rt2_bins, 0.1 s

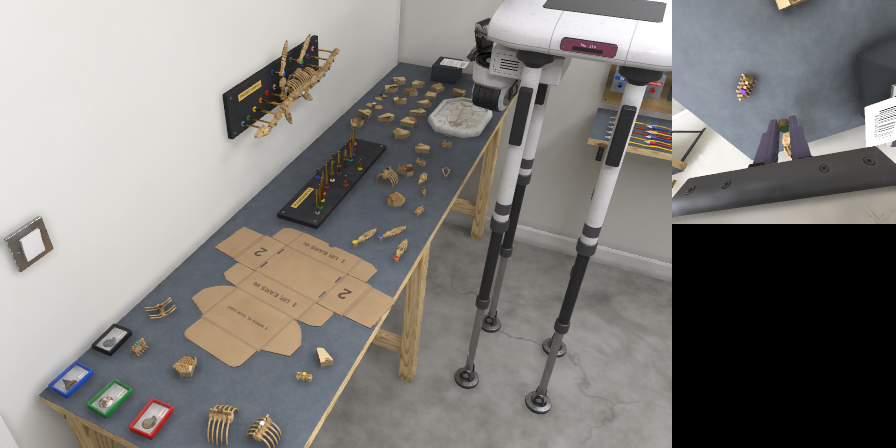R 431 -685 60, -5 -25 -97, 98 -19 0, 15. Base. Camera -130 1753 1062, 38 -71 -60, -89 -46 -1

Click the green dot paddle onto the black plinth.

0 130 135 142 128 128 131 254 128 128 128
